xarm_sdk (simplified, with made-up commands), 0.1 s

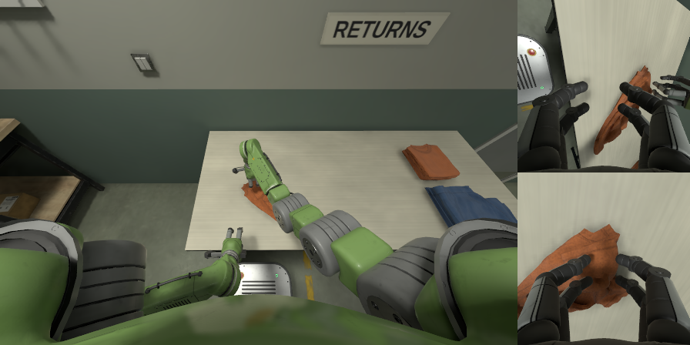R 554 34 82, -1 0 -100, 97 26 0, 35, tips 19 -26 147, 18 25 147, -18 25 147, -18 -26 146. L 253 92 127, 56 -1 -83, 83 0 56, 45, tips 19 30 147, 18 -31 147, -18 -30 147, -18 31 147. Base. Head 0 57. Camera 102 2 872, 54 0 -84, 0 -100 0
right.set_servo_cartesian([554.5, 33.6, 82.2, -179.7, -0.2, 105.1])
right.set_gripper_position(237)
right.move_thumb(18.7, -25.8, 146.5)
right.move_index(18.4, 25.3, 146.6)
right.move_middle(-18.4, 25.5, 146.6)
right.move_ring(-18.4, -25.6, 146.3)
left.set_servo_cartesian([253.0, 92.0, 126.9, 145.7, 0.6, 89.4])
left.set_gripper_position(305)
left.move_thumb(18.7, 30.2, 146.9)
left.move_index(18.4, -31.0, 146.7)
left.move_middle(-18.4, -30.3, 146.6)
left.move_ring(-18.4, 30.8, 146.9)
base.move(0.0, 0.0, 0.0)
head.move(-0.1, 57.4)

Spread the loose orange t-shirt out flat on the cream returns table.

right.set_servo_cartesian([557.0, 35.7, 64.7, -180.1, -0.1, 105.8])
right.set_gripper_position(236)
right.move_thumb(18.7, -25.8, 146.6)
right.move_index(18.4, 25.6, 146.6)
right.move_middle(-18.4, 25.7, 146.6)
right.move_ring(-18.4, -25.9, 146.3)
left.set_servo_cartesian([252.9, 91.9, 126.9, 145.8, 0.6, 89.4])
left.set_gripper_position(306)
left.move_thumb(18.7, 30.3, 146.8)
left.move_index(18.4, -30.7, 146.7)
left.move_middle(-18.4, -30.2, 146.6)
left.move_ring(-18.4, 30.9, 146.9)
base.move(0.0, 0.1, 0.0)
head.move(-0.1, 57.3)
